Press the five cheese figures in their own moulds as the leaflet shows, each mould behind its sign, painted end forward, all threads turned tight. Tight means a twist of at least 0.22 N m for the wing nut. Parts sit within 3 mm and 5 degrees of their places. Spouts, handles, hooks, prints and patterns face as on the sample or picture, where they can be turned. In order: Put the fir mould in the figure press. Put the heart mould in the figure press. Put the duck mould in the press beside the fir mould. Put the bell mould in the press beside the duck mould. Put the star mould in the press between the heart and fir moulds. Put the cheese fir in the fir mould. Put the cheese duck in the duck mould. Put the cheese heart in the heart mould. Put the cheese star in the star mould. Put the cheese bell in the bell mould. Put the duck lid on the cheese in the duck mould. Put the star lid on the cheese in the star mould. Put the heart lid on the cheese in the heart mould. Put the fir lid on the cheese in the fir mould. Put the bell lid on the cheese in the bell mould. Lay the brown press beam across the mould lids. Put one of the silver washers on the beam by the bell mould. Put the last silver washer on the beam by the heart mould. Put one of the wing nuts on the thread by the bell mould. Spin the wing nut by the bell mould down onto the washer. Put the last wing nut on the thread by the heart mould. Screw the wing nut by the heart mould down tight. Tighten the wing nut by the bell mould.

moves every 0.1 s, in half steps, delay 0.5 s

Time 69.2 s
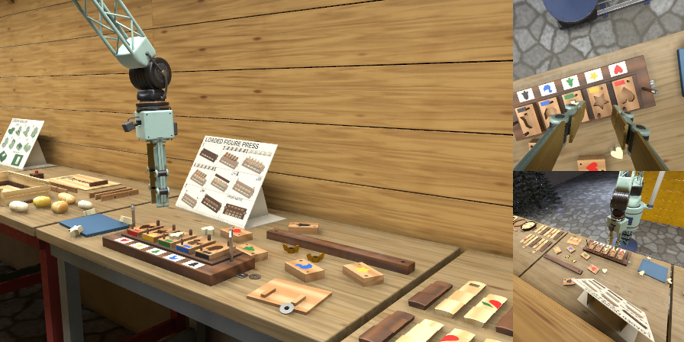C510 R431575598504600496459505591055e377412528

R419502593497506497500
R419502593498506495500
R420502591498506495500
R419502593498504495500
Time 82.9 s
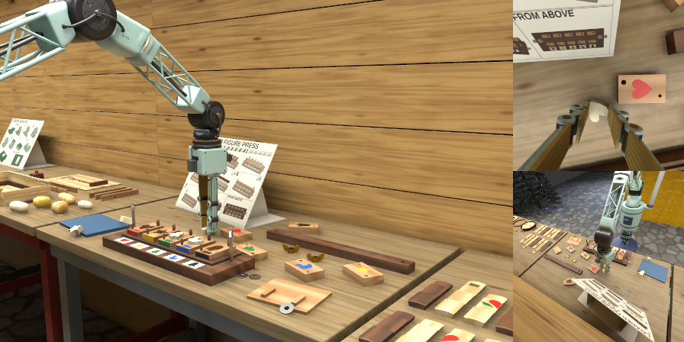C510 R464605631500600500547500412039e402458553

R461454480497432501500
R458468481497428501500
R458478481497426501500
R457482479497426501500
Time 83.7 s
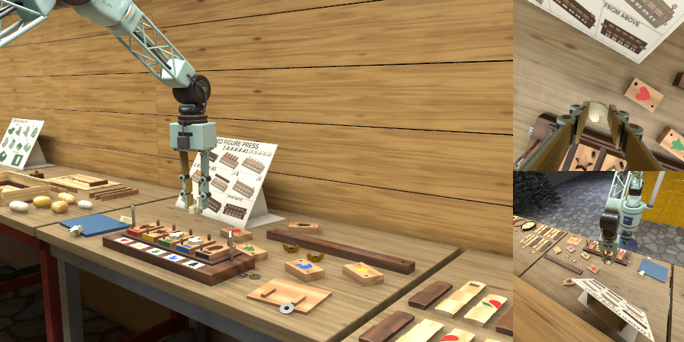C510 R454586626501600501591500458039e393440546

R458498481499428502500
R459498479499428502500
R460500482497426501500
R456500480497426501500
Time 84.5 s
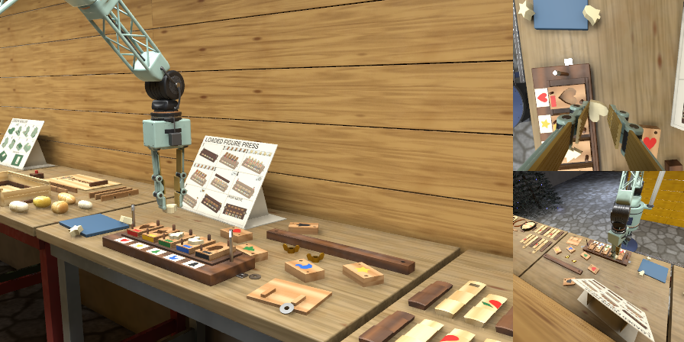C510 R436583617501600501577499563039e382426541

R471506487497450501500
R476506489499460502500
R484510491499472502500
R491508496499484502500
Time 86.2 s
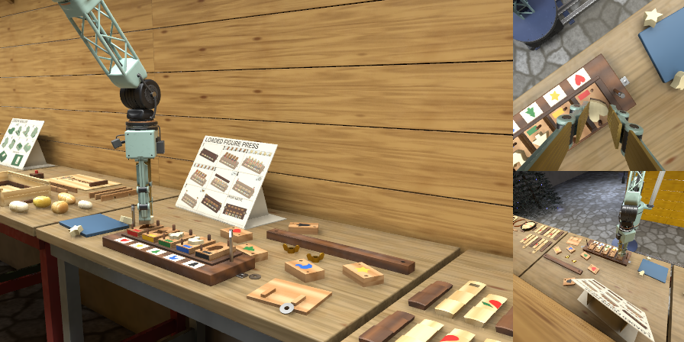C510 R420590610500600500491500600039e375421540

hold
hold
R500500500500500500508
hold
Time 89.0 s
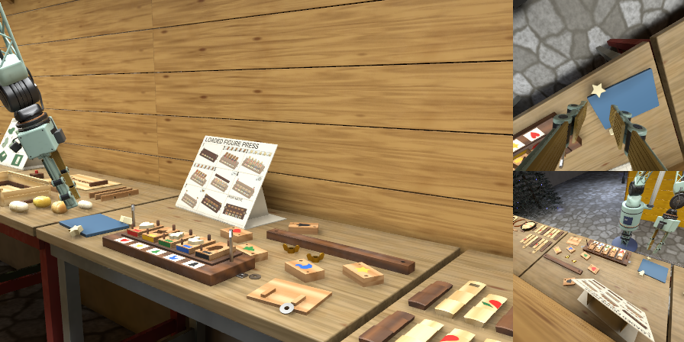C510 R359583626528593525480481596048e326405541

hold
hold
hold
R502506501500500500508
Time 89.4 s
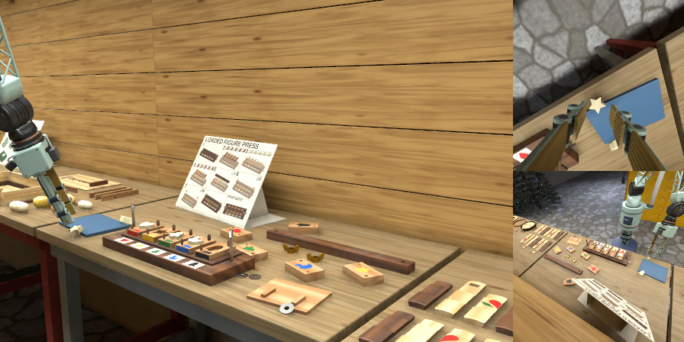C510 R356595627529592526481479596048e324412550

R503512503497500501500
R504520506497500503500
R507526508497498503500
R508528506
R508524506499500502500
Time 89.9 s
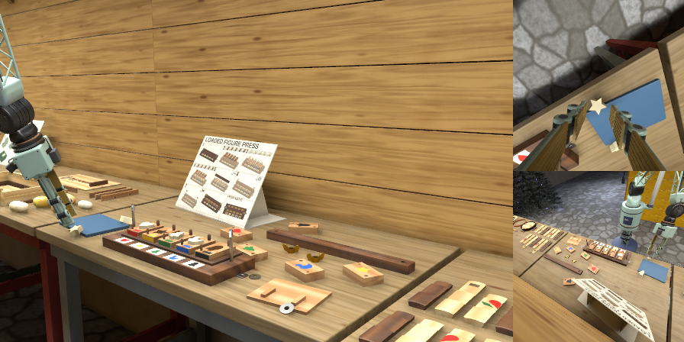C510 R356596627529592526480479596048e325413551

R505514504
R503510503
hold
hold
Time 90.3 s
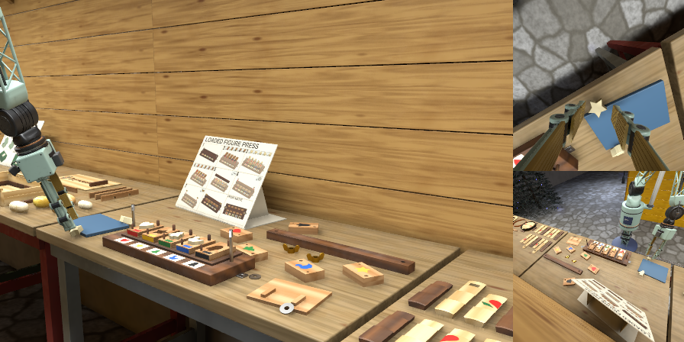C510 R357600628527593524480481596056e326416554

R500500500
hold
R500500500500500500483
hold
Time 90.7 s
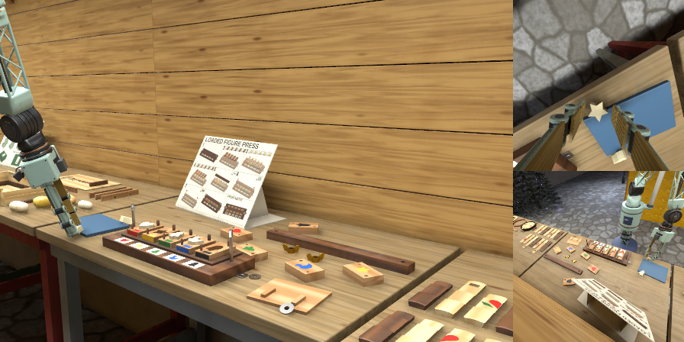C510 R358604629527593524481481596056e328419557

hold
hold
hold
hold
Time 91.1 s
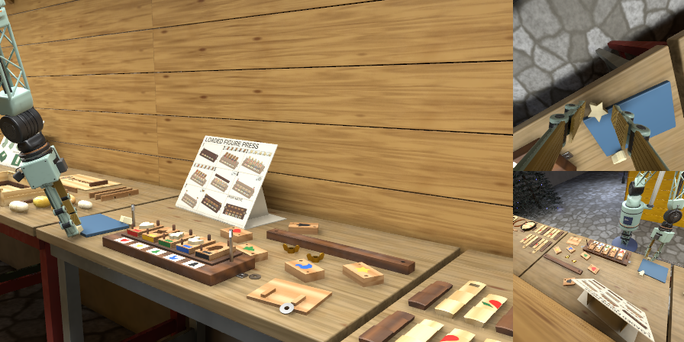C510 R358604629527593524480481596056e328419557

R500498500
R498488499
R499472497
R507444494
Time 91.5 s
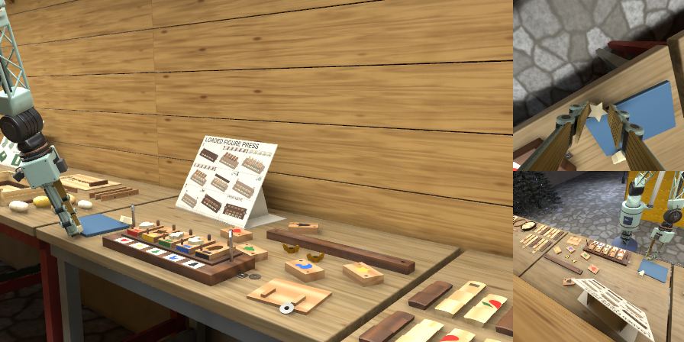C510 R358604629527593524480481596041e328419557

R517424492497498501500
R531422485495496502500
R543434482494494504500
R554444476493494506500
R566456470490492507500
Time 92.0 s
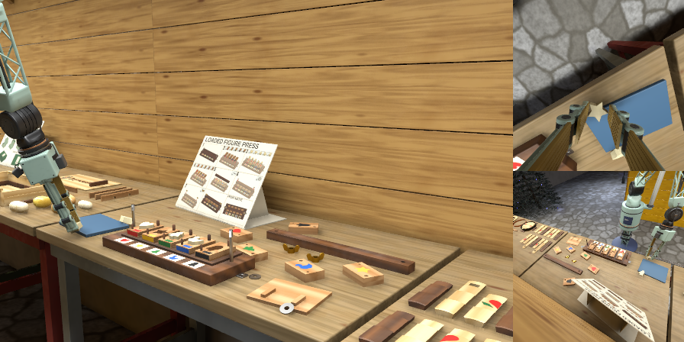C510 R358599629527593524480481596041e327417555

R576472468489490506500
R586484464489488506500
R597490460488488508500
R605496455488488508500
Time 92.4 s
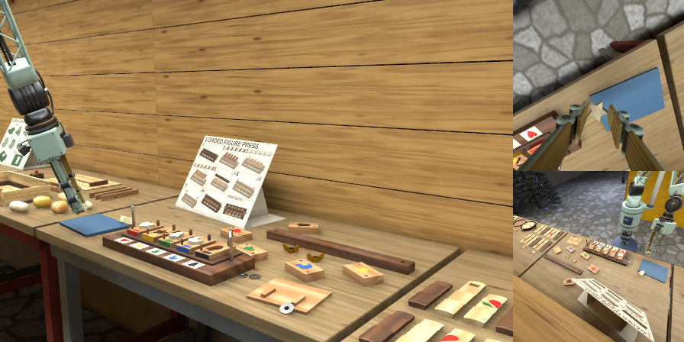C510 R366584625524594522477483596041e330407543

R610502455488486508500
R612500449486484507500
R614502450485484509500
R613508452487484510500
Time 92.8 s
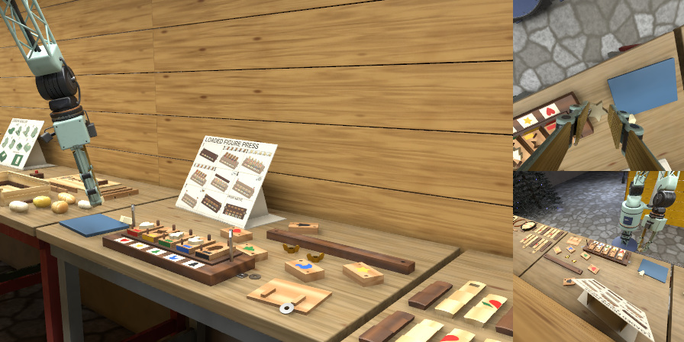C510 R383577618518597517470489595041e342403535

R605512457490486509500
R590520461491488505500
R568528471492492503500
R545532478494494499500
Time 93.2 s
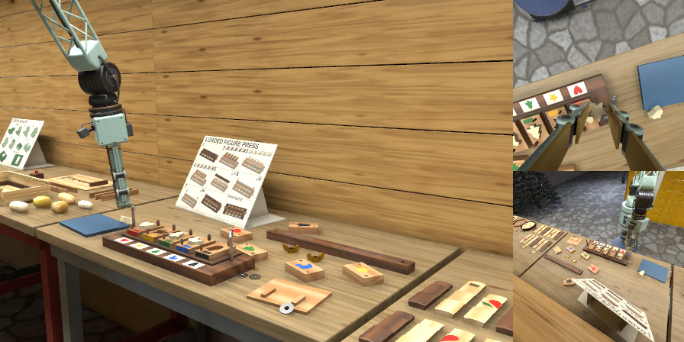C510 R407577607509599509461495592041e359405531

R525528489496498498500
R509520495
R502510501
hold
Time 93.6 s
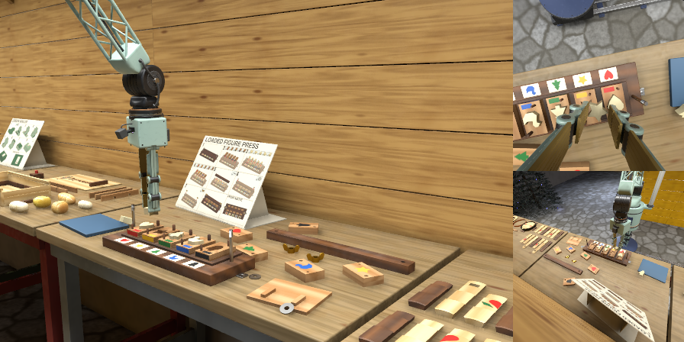C510 R428580598500600502452498588041e376412529

R498500499
hold
hold
R500502500
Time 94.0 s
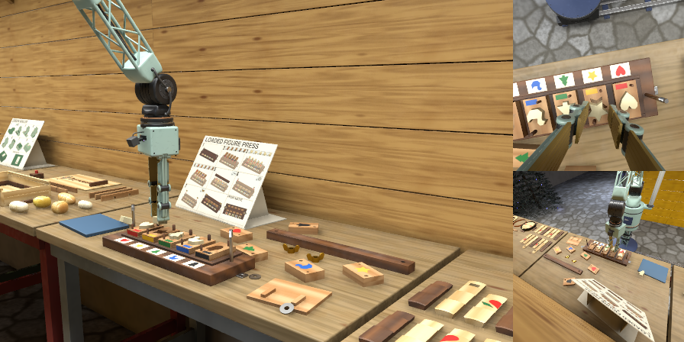C510 R433586596499600500450499587041e382417531

R500510500
R500518500
R499524502
R500524500
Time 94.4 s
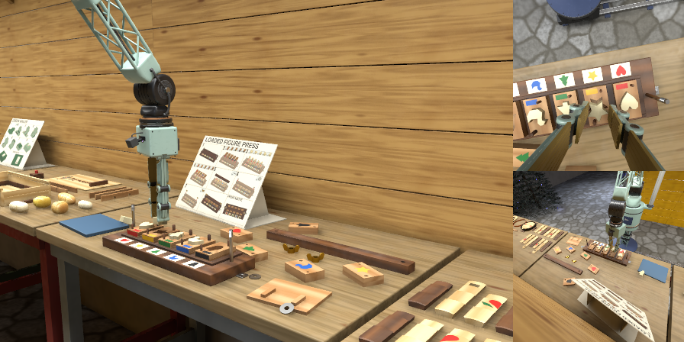C510 R433586596500600500450500587041e382417531

R500522500
R500516500
R500514500
R500514500
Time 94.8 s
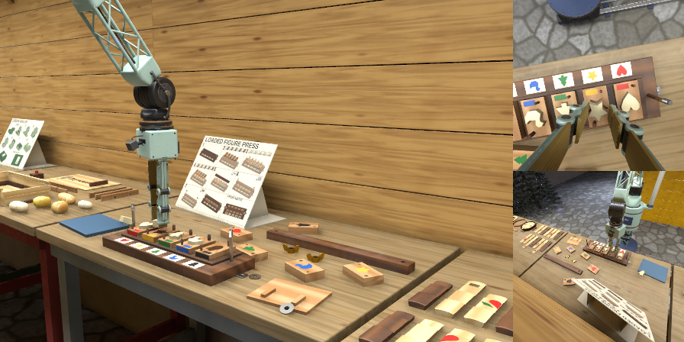C510 R433589596500600500450500587041e383418532

R500510500
hold
hold
hold
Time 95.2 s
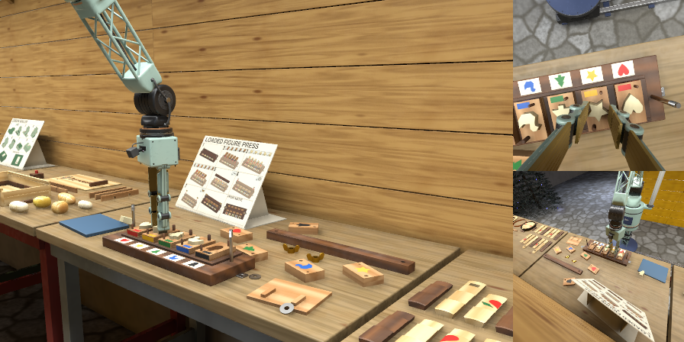C510 R433593596500600500450500587041e384421534

R500500500500498500518
hold
R500500500500500500500
hold
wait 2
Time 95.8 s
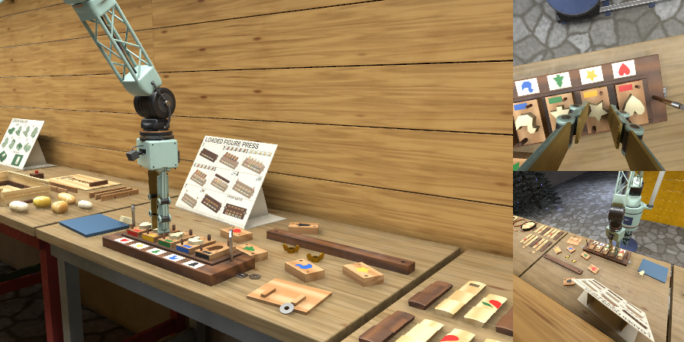C510 R433595596500600500450500587041e385422535

R500498500
R500486500
R498472504500502500500
R493450516499510502500
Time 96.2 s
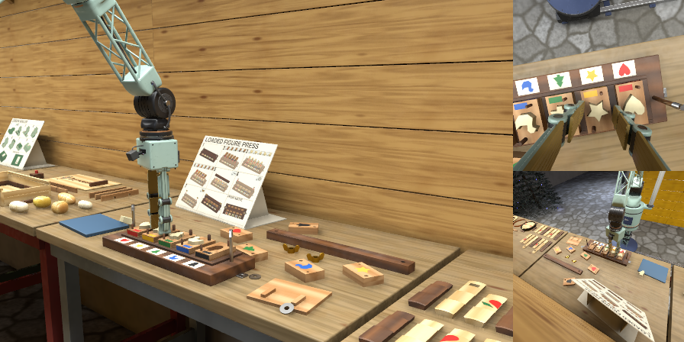C510 R433595596500600500450500587059e385422535

R483438534496518505500
R468444558490534507500
R457462582487548510500
R451480594484554511500
R449490595484556511500
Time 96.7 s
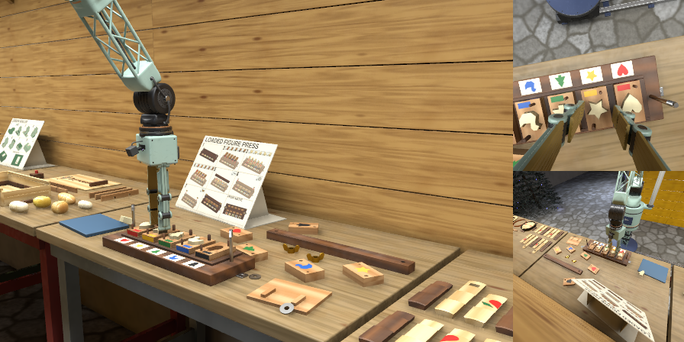C510 R433590597500600500451500587059e384420533

R449500595483556508500
R449504595483556508500
R448504597482556505500
R448506597480556504500
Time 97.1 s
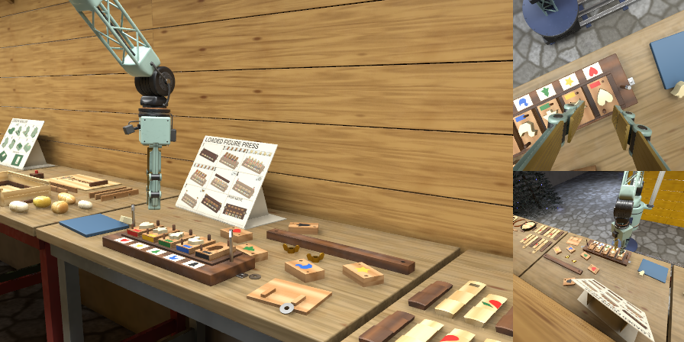C510 R425579611494600494478505597059e378420537

R447512595480554504500
R449522594480552504500
R454538584481548503500
R460554574482542501500
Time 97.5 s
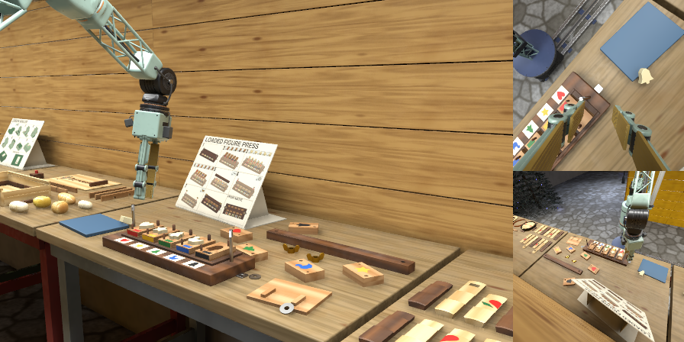C510 R414578631485598485519518596059e376435553

R470562552487530501500
R482566531493518501500
R492554514499510502500
R499538506
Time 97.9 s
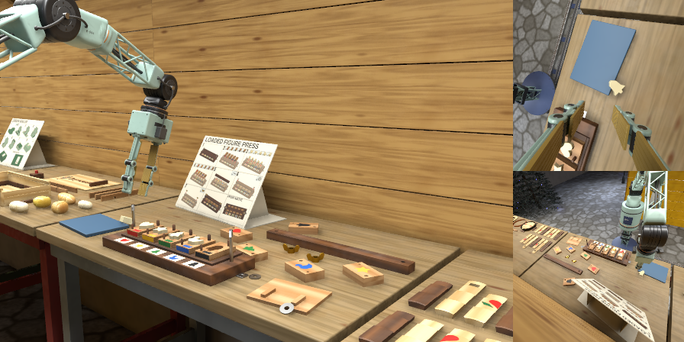C510 R403580652476594477554533577059e375457569

R501516503
R499506502
hold
hold
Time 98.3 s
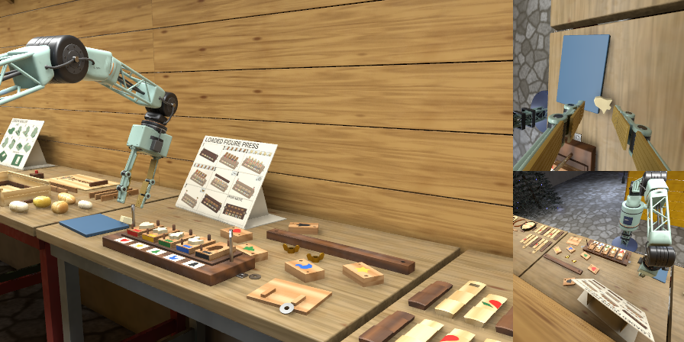C510 R398593661472592472568540562059e374482581

R496508498
R494516495501498498500
R490526493
R489530491499498497500
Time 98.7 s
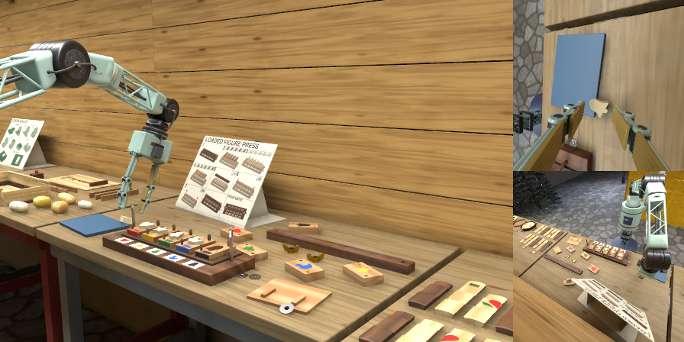C510 R398596662471592474568539562059e375485581

R493526492
R495514496501500498500
R499506497
R500502500
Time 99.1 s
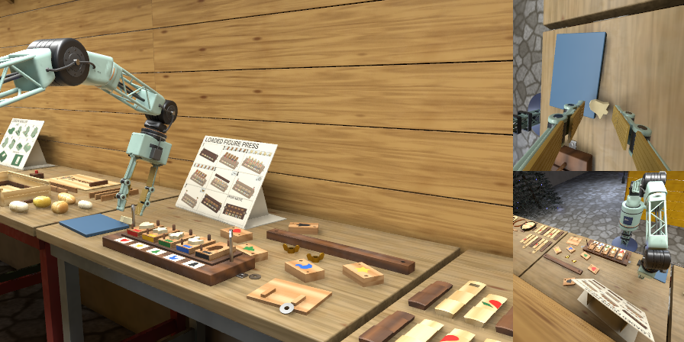C510 R397599661471592474568539562059e375483581

hold
hold
R500500500500500500484
hold
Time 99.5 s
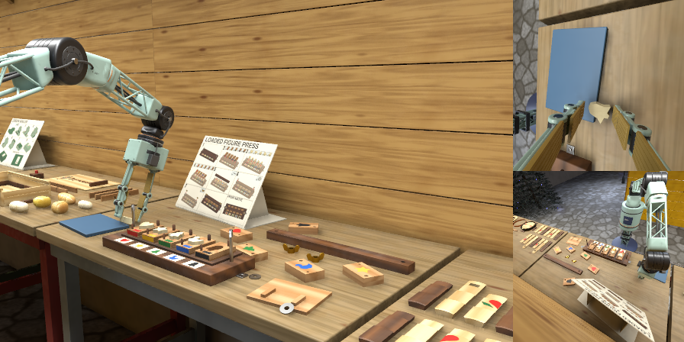C510 R395603660473592474568538563059e373483582

hold
hold
hold
hold
R500498500
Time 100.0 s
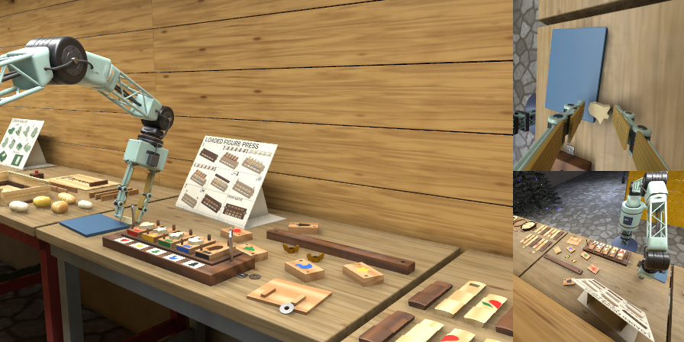C510 R395604660473593474568538563059e373483582

R502488501
R504474500
R510450493499506497500
R517430481498514495500
R534426458494530489500
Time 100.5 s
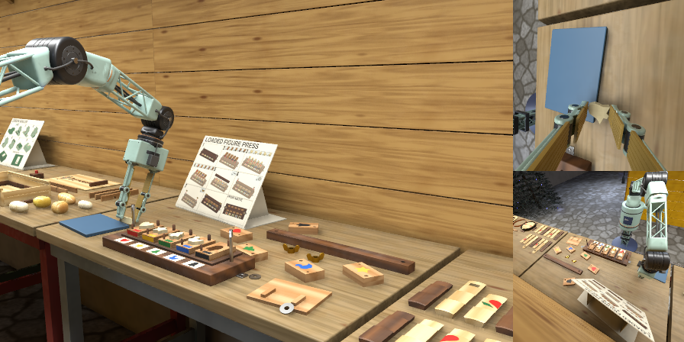C510 R395604660473593474568538563045e373483582

R550438437492544483500
R558458425491552481500
R560472419491556481500
R562490420491556481500
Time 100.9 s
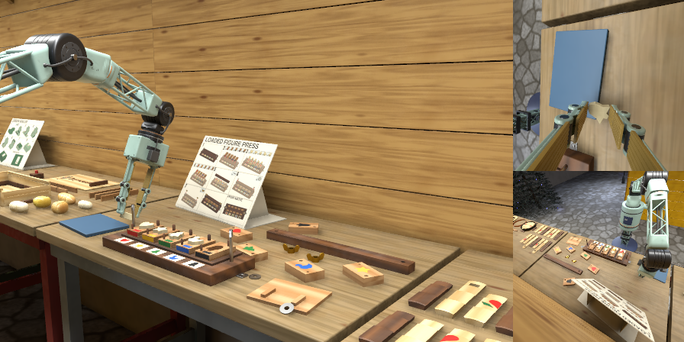C510 R396598660473593474570538561045e373479580

R563496418491556481500
R562498420493558482500
R565498419492558483500
R565496417492558483500
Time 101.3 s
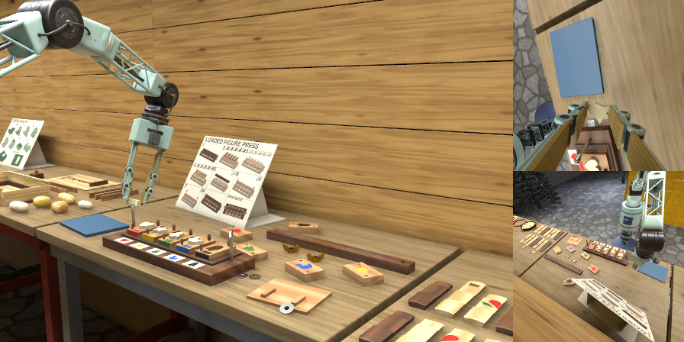C510 R406585647476595478588531535045e376459569

R565498419493558482500
R562496420495558482500
R562498420496558485500
R565498419496558485500
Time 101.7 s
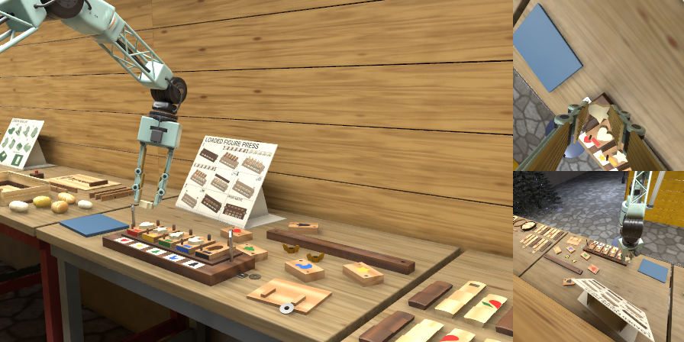C510 R419584630480597483598518492045e382444557

R565498419496558485500
R563498418497558488500
R563498418499558488500
R563498418499560487500
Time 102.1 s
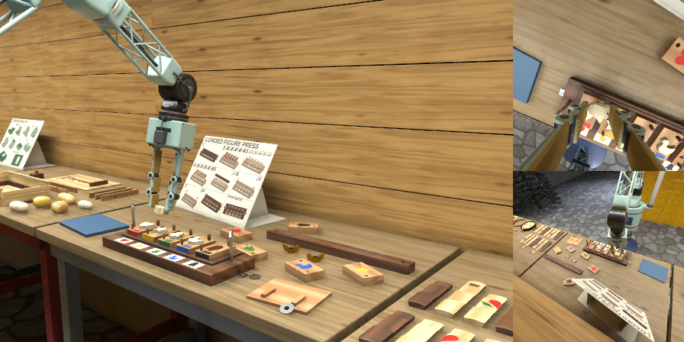C510 R433583612485598487586506449045e388433544

R562498420499560487500
R564500421500558489500
R562502420500558491500
R557504427501554492500
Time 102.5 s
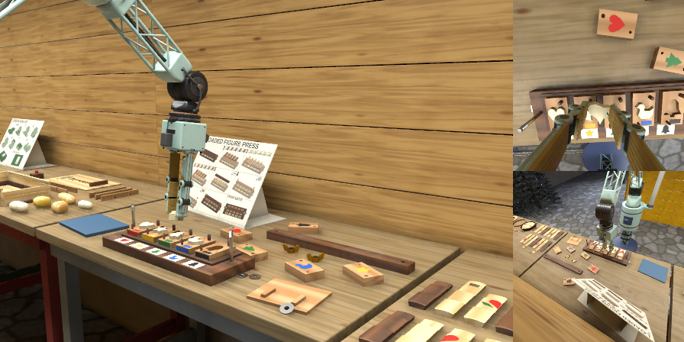C510 R447583594490599492555499416045e394426532

R548504436501546492500
R540506450501536494500
R530510463500528496500
R520512476500518496500
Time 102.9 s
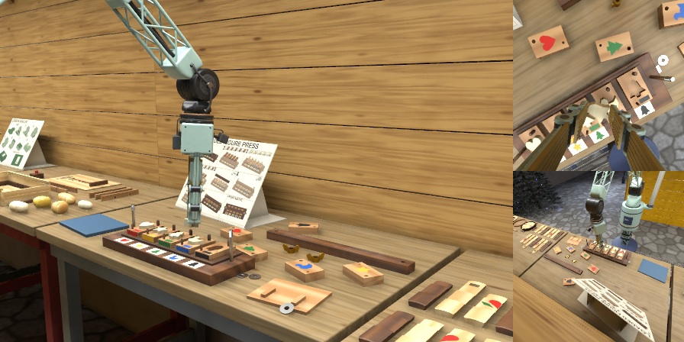C510 R461583576495600497512497401045e399421520

R509512489499508497500
R503508497
R500502500498500499500
R500498500
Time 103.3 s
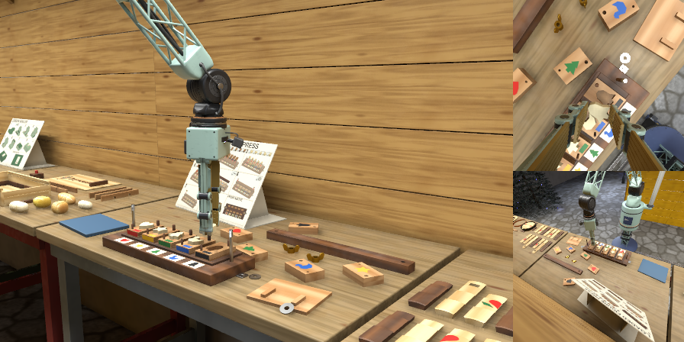C510 R472584562498600500475500403045e404419510

hold
hold
hold
R500508500498500499500
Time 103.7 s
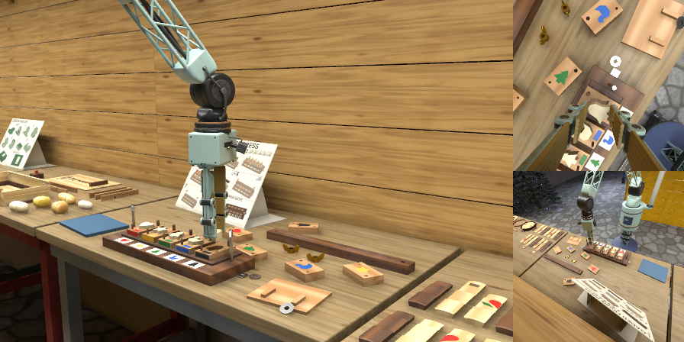C510 R475586559499600500467500406045e406419509

R500518500497500501500
R501526503497500503500
R502526501
R500522500
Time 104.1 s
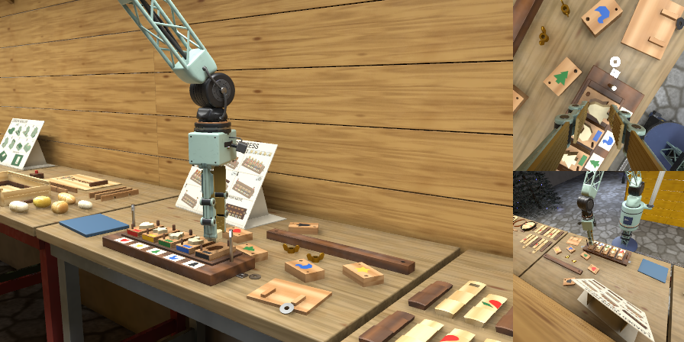C510 R475586559500600500467500406045e406419509

R499516497498500499500
R500514500
R499514502
R500510500
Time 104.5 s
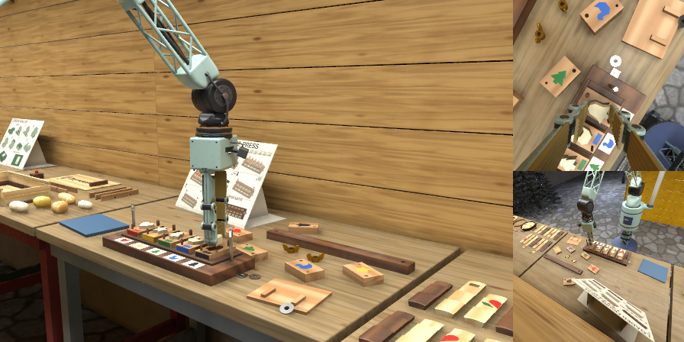C510 R475590559499600498467498406045e408422511

hold
hold
R500500500500500500509
hold
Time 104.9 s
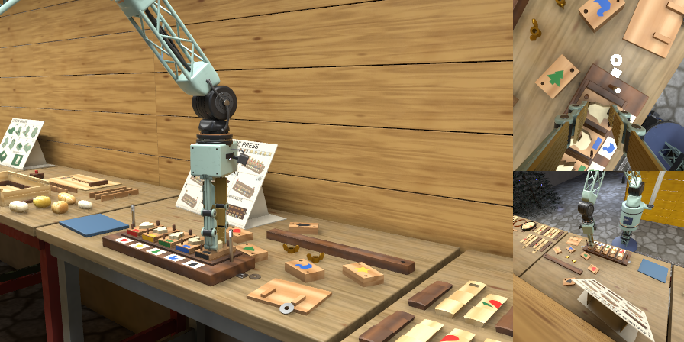C510 R475594559499600497467497406045e410425512

hold
hold
R500498500
R500486500
R502468501
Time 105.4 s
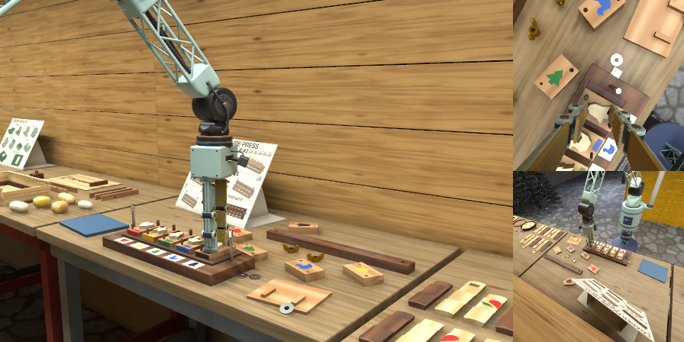C510 R475595559499600497467497406045e410425513

R510438498502496501500
R525418494502490501500
R555420485502476501500
R588438480500462500500
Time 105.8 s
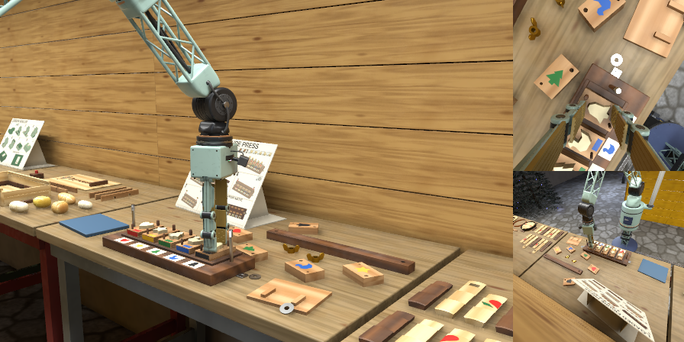C510 R475594559499600497467497406054e410425513

R609462472499454502500
R617480469502450501500
R621498469503450499500
R621510469502450496500
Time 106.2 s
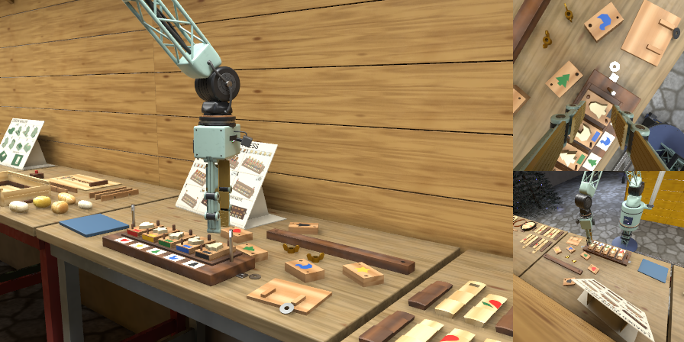C510 R479580558499600498472498404054e407419509

R616526471502450496500
R606540473502454496500
R581556479502466496500
R551562488502480495500
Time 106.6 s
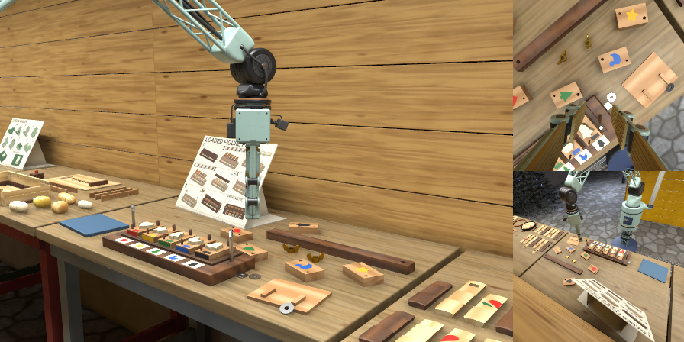C510 R502572552498600499507499400054e415424503

R525550494501490494500
R511534496
R503518499
R502506501
